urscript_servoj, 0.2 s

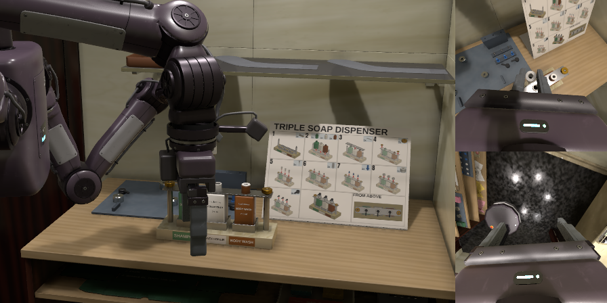R joints 0 135 -5 104 -71 42 109, 390 -471 367, 0 0 -100, 0 -100 0, 110. L joints 17 6 17 122 -59 -104 -109, 531 354 283, 56 41 -72, 59 -81 0, 23. Torso joints 757. Base. Camera 304 -1304 721, 15 95 -28, 99 -16 1
servoj([-0.0007, 2.3523, -0.0933, 1.8176, -1.2478, 0.7310, 1.9022]) # right
rq_move(0) # right
servoj([0.3022, 0.1103, 0.3017, 2.1230, -1.0255, -1.8076, -1.8960]) # left
rq_move(201) # left
set_torso([0.757])
set_base([0.000, 0.000, 0.0000])

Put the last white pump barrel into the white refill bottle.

servoj([-0.0014, 2.3512, -0.0924, 1.8186, -1.2469, 0.7295, 1.9041]) # right
servoj([0.2946, 0.0666, 0.2939, 2.1618, -1.0393, -1.8180, -1.9241]) # left
rq_move(206) # left
set_torso([0.758])
set_base([0.000, 0.000, 0.0003])
